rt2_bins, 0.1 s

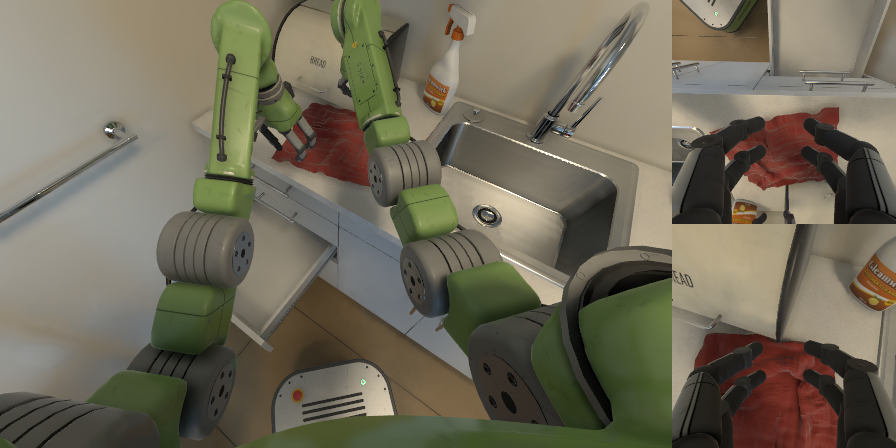R 798 -212 1040, 49 -24 -84, -43 -90 1, 44, tips 19 -30 147, 18 30 147, -18 30 147, -18 -30 147. L 605 -1 1039, 17 -17 -97, 71 71 0, 42, tips 18 29 147, 18 -29 147, -18 -29 146, -18 29 147. Camera 104 -13 1467, 53 -9 -84, -17 -98 0

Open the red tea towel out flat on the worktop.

0 129 129 129 128 127 125 166 128 128 128 128 128 128 128 128 128 128 128 128 128 128 128 128 128 128 170 128 128 128 128 128 128 128 128 128 128 128 128
